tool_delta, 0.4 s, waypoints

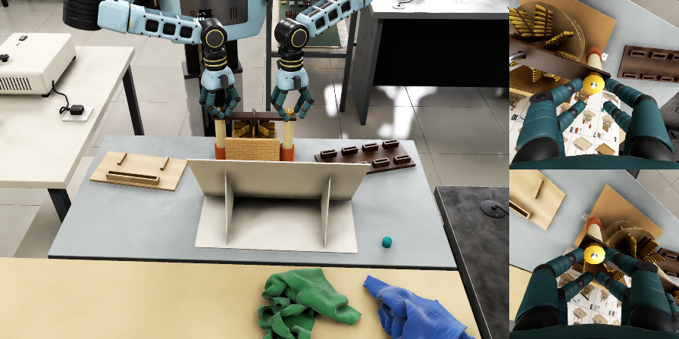R -101 734 1096, 5 99 -9, 87 0 49, 24, tips 19 -20 131, 19 21 131, -19 9 127, -19 -9 127. L 93 733 1085, 3 99 -10, 95 0 31, 28, tips 19 21 131, 19 -23 131, -19 -21 131, -19 22 131. Base. Camera 1754, -1 65 76, 100 1 0

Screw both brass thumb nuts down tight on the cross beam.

R506513499491500408508t500495500i500503500m500505500r500495500 L503490500507500563480t500483493i500528488m500526488r500475489 B500500500
